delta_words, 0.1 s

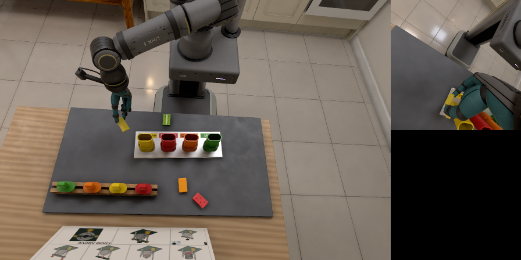R -165 661 354, -10 71 -70, 35 68 64, 12, tips 13 22 104, 13 57 105, 5 37 59. Base. Camera 782, 9 90 44, 100 -10 0

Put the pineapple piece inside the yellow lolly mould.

R right 14 up 13 near 9 tipaway 2 ccw 16 tipleft 15 close 12t500504499i500497499m500500500 B500500500
